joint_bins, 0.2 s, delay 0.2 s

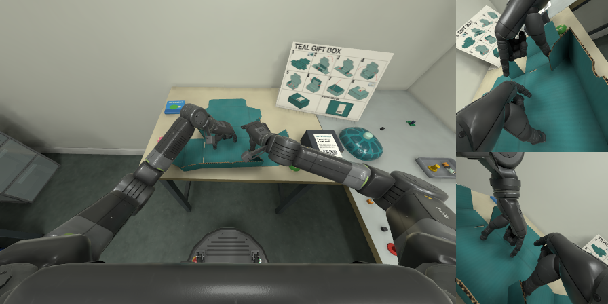R joints 51 43 -69 120 10 -59 61, 493 -80 71, 36 14 -92, 86 33 39, 75, tips 15 -15 121, 15 105 124, 6 43 74, -10 40 66, -21 39 59. L joints 43 12 -37 85 51 -77 -27, 512 12 16, 1 0 -100, -41 91 -1, 57, tips 12 2 124, 15 -95 126, 6 -44 67, -10 -42 59, -22 -40 54. Torso joints 277. Base. Head 0 52. Camera 91 -1 556, 57 0 -82, 0 -100 0

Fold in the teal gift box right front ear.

150 151 116 127 171 164 98 199 128 129 129 128 128 128 128 128 128 128 128 128 128 128 128 131 134 137 144 133 118 140 144 128 134 127 128 122 127 128 129 134 129 130 132 128 130 132 129 128 128 128 128 128
